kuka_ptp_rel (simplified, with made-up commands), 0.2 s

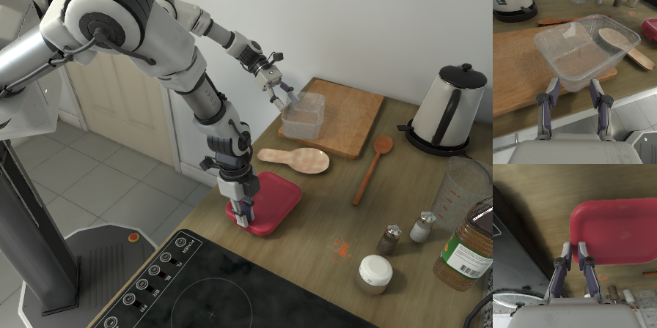R joints 130 26 107 -66 -24 94, 531 -420 954, 10 -14 -98, 81 59 0, 11. L joints 90 -7 35 82 -50 65, 798 -4 951, 37 -80 -47, -91 -42 0, 53. Torso joints 737. Camera 385 -929 1609, 21 70 -68, 96 -28 0

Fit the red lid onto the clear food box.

R: PTP_REL {A1 3.14, A2 -1.55, A3 -0.37, A4 7.07, A5 -2.15, A6 -6.78}
R: GRIP(0.3)
L: PTP_REL {A1 -0.96, A2 -0.03, A3 -2.06, A4 -1.02, A5 -0.10, A6 1.50}
